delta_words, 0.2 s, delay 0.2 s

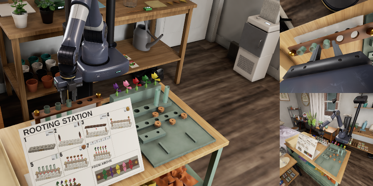R -238 895 1180, -2 100 1, 85 1 53, 39. Base. Camera 1019, 5 58 82, 100 -8 0

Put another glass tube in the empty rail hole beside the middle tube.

R right 16 up 63 away 11 tipaway 0
